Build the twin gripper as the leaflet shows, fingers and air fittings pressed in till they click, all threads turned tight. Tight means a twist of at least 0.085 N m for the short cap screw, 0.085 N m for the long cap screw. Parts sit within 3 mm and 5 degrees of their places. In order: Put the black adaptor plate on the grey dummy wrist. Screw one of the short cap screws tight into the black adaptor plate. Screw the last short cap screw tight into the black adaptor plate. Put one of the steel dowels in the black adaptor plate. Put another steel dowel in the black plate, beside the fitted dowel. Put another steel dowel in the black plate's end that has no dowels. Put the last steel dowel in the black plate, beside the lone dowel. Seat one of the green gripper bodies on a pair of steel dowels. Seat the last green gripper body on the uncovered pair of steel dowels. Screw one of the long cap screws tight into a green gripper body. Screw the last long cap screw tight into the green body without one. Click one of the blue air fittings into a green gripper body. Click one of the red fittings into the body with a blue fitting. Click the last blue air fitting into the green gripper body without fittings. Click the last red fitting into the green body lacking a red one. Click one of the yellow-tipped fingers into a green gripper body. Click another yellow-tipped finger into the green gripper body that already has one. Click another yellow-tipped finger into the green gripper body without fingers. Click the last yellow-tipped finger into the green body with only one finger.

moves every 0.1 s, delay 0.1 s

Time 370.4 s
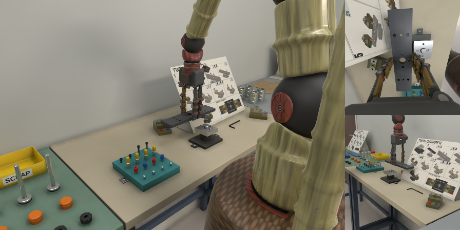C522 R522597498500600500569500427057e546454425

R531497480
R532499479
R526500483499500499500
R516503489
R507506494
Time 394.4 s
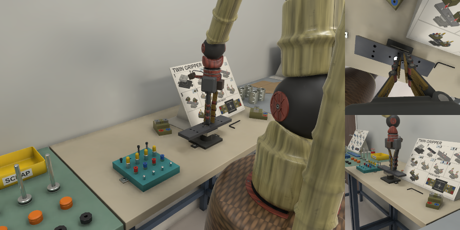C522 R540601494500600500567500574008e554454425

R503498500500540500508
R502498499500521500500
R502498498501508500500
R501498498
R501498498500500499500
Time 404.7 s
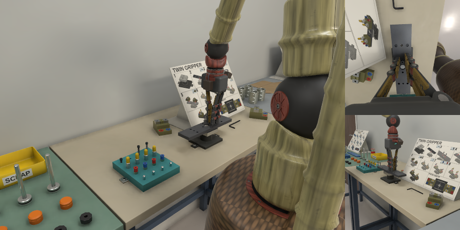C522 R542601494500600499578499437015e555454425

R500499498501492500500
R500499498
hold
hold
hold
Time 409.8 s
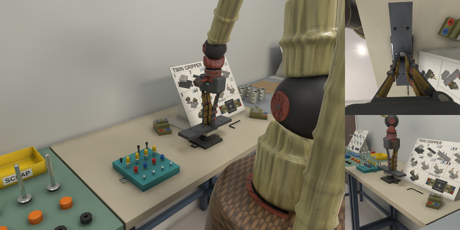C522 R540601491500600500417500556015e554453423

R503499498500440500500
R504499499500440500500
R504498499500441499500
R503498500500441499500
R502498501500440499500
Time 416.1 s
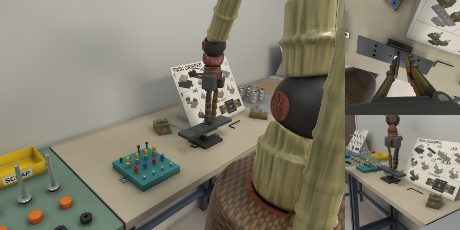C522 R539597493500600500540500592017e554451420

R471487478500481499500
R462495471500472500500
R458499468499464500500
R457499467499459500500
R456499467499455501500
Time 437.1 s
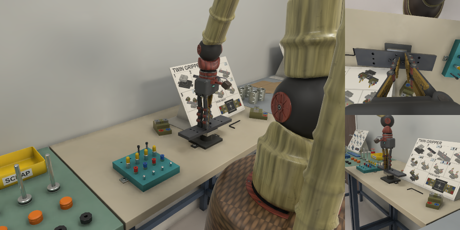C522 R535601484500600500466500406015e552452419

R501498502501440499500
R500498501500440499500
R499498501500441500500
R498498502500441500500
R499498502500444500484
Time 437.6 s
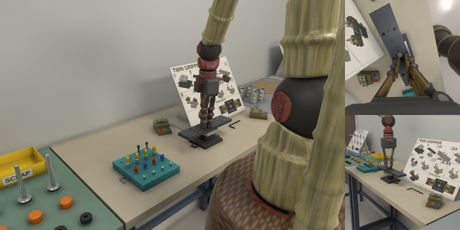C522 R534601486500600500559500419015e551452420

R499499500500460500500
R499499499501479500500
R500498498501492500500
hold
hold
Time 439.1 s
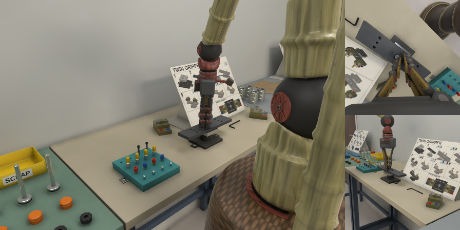C522 R534601484500600500459500409008e551452419

R499498496500559501500
R499498497500560501500
R498498497500560501500
R498498498500559501500
R498498499500559501500
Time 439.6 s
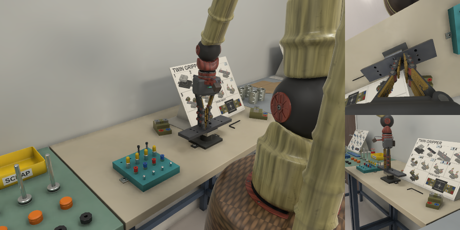C522 R533601483500600500401500483008e551452418

R498498499500560501500
R498498500500560500500
R498498500500559500500
R499498501501559501500
R500498501501560501500
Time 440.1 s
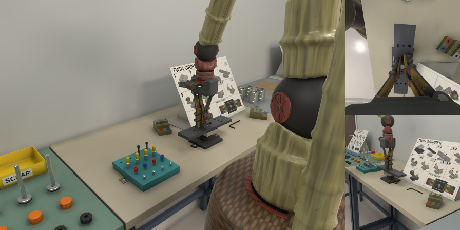C522 R531601484500600500449500586008e550452419

R500498502500560500500
R501498502500559500500
R502498502500559500500
R502498501501560500500
R503498501501560500500
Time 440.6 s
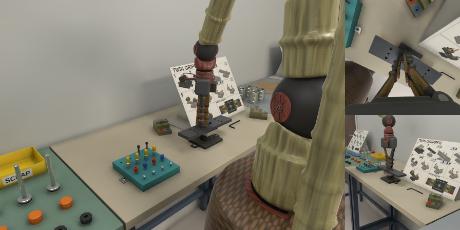C522 R531601486500600500553500585008e550452420

R503498500500556500510
R503498500500539500507
R502498499500521499500
R501497498500508499500
hold
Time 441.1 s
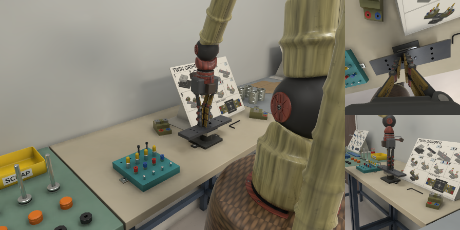C522 R532601486500600500587500549008e550453420

hold
hold
hold
hold
R500499499
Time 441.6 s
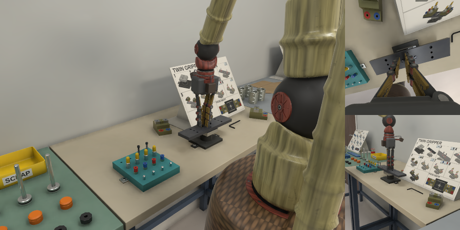C522 R532601486500600500587500549015e550452420

hold
R500499499
hold
R500498498500497500500
R499498498500481500500
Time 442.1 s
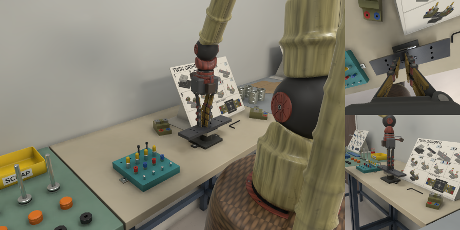C522 R532601486500600500585500553015e550453420

R499498497500462500500
R499499497500449500500
R499499496500443500500
R499498495500441500500
R500498495501441500500
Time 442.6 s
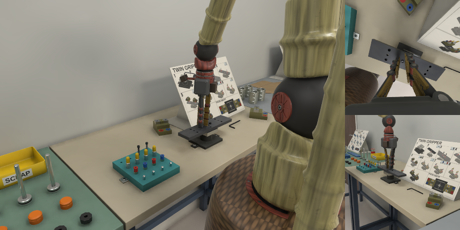C522 R531601485500600500504500600015e550452419

R501498496501441500500
R502498496500441499500
R502498496500441499500
R502498496500440500500
R503498497500440500500
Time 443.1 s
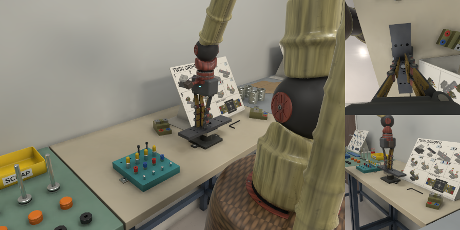C522 R532601483500600500419500559015e550452418

R504498498500441499500
R504498498500441499500
R503498499500440499500
R503498500500440500500
R503499501500441500500
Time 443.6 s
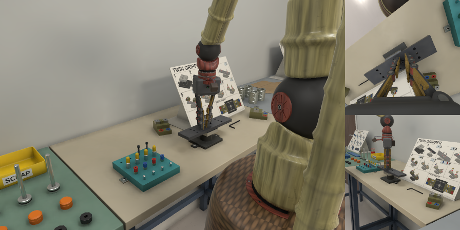C522 R534601483500600500411500455015e551452418

R503499501500441500500
R502498501500441499500
R501498502501441499500
R501498502501440500500
R500498502500440500500
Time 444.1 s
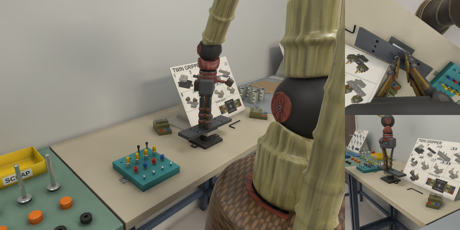C522 R535601485500600500499500400015e552452419

R499498502500441499500
R498499502501441499500
R498499501501444500485
R499498499500460500500
R500498499500479500500
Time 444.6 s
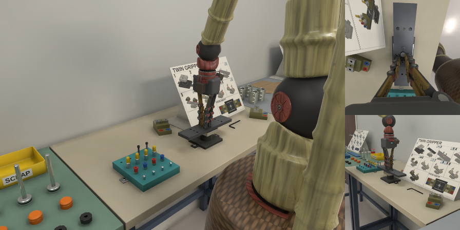C522 R534601486500600500582500443015e551452420

R500498499500492500500
hold
hold
hold
hold
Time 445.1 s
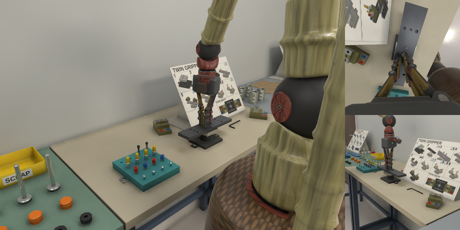C522 R534601486500600500586500449009e551452420

hold
R501499498500519500500
R502499497500540500500
R502499496500552500500
R502499496500556500500
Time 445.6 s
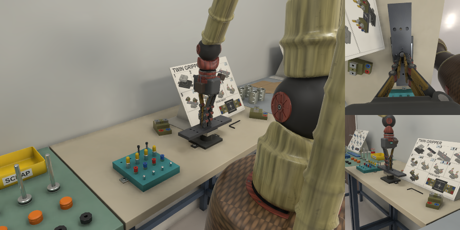C522 R534601486500600500544500410008e551452420

R502499495500559501500
R501499495500560501500
R500499496500559500500
R499499496500559500500
R499499496500559501500
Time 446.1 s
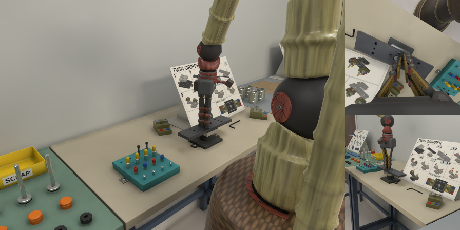C522 R534601484500600500450501414008e551452419

R499499497500559501500
R498498497500560501500
R498499498500560501500
R498499499500559501500
R498499499500559501500
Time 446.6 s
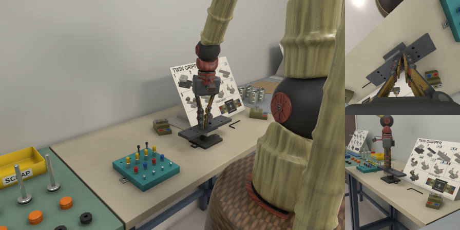C522 R533601483500600500401500515008e551452418

R498498500500560501500
R498498501500560501500
R499498501500560501500
R500498501500559500500
R500499502500559500500
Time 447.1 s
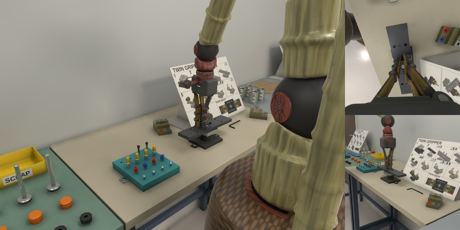C522 R531601484500600499468500595008e550452419

R501499502501559500500
R501499501501560500500
R502499501500560500500
R502499501500559500500
R503499501500556500510
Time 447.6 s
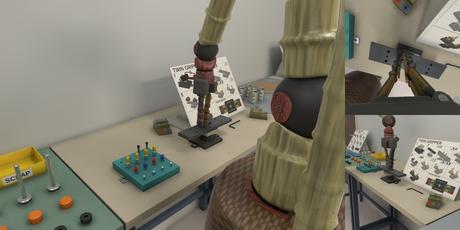C522 R532601486500600500569500572007e550453420

R502498500500540500508
R502498499500521500500
R501498499501508500500
hold
hold
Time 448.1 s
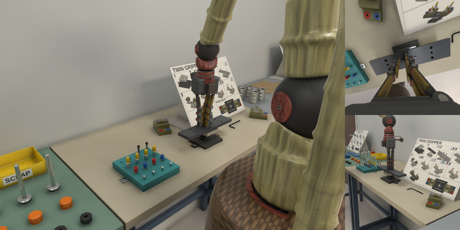C522 R532601486500600500587500549016e551453420

hold
hold
hold
R500498498500481499500
R499498497500460499500
R498498496500448500500
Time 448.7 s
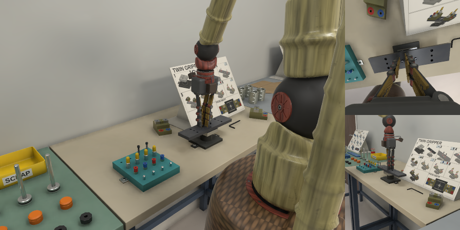C522 R532601486500600500570500571016e550453420

R498498495500443500500
R499498495500441500500
R500498496500441500500
R501498496500441499500
R502499496500441499500
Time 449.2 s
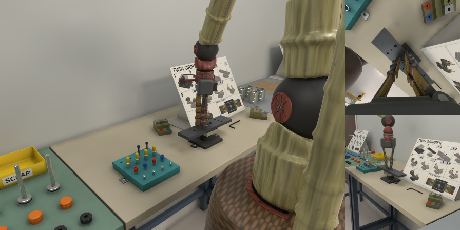C522 R532601484500600500472500596015e550452419

R502499496500441500500
R503498497500440500500
R503497497500440500500
R503498497500441500500
R504498498500441499500
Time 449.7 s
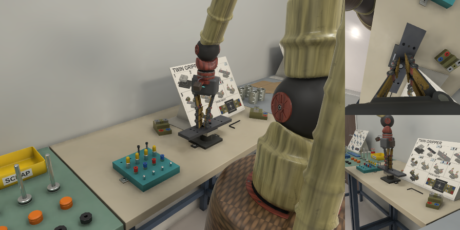C522 R533601483500600500402500519015e551452418

R504499499500440499500
R503498500500440500500
R503498501500441500500
R503498501501441500500
R502499501501441499500
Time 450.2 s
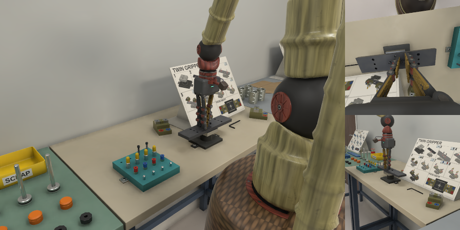C522 R535601484500600500447500415015e552452419

R501498501500441499500
R500498502500440499500
R500498503500440500500
R500499502500441500500
R499498501501441500500
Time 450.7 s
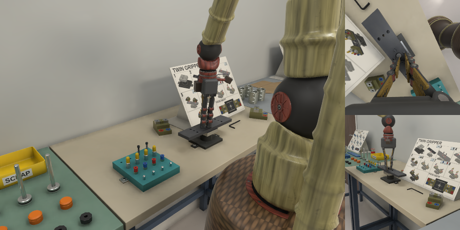C522 R535601486500600500551500414015e551452420

R498498500501444500484
R498498500500460500500
R499499500500479500500
R500499499500492500500
hold
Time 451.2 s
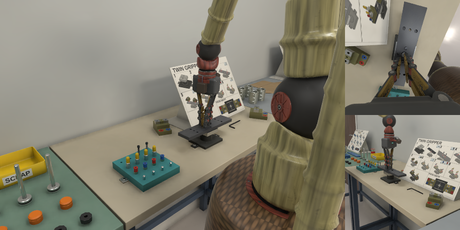C522 R534601486500600500586500449008e551453420

hold
hold
hold
R501498498500518500500
R502498497500537500500
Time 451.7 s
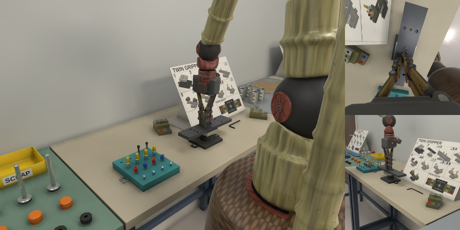C522 R534601486500600500581500441007e551452420

R502498496500549500500
R502498496500553500500
R502498496500555500500
R501498496500555501500
R501498496500555501500
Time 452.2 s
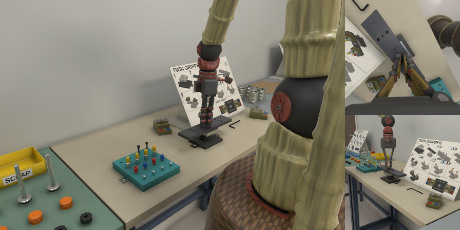C522 R535601485500600500488500401007e552452419

R500498496500555501500
R499498496500556500500
R499498497500556500500
R499498497500555501500
R498498498500555501500
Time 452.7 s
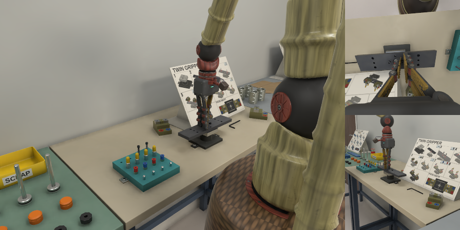C522 R534601483500600500414500449007e551452418

R498498498500556501500
R498498499500556501500
R498498499500555501500
R498498500500555501500
R499498500500556500500
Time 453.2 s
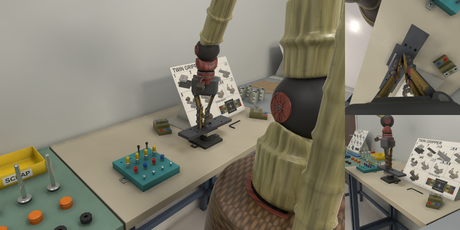C522 R532601483500600500412500547007e551452418

R499498501500556500500
R500498501500556500500
R500498501501555500500
R501498501501556500500
R501498501500554500500
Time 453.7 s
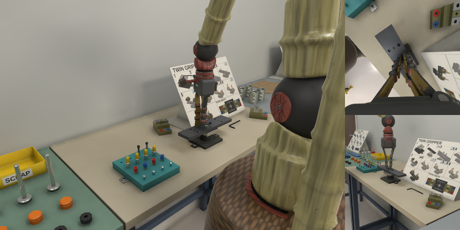C522 R531601485500600500503500600008e550452419

R501498501500542500500
R501499500500528500500
R500499499501514500500
hold
hold
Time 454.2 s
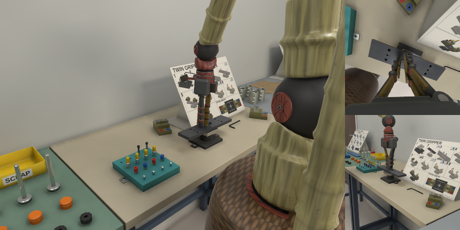C522 R532601485500600500537500593008e550452420

R500499499500500500510
R500498499500500500509
hold
hold
hold
hold
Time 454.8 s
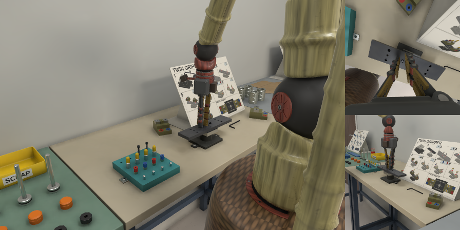C522 R532601486500600500537500593017e550452420

hold
hold
R499490498
R498481495
R494479487500497500500
R488484477500492500500
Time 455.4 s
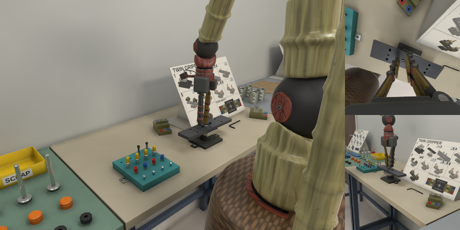C522 R531597484500600500537500593017e551449415

R480493465500485500500
R474502456500479500500
R472507450499475500500
R471507450500472500500
R472507450500471500500
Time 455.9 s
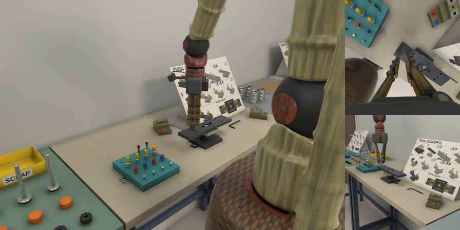C522 R519596464501600501503499600017e546445403

R472508449499471500500
R472508450499473501500
R473510453499476501500
R479518462499484501500
R486525474499491501500
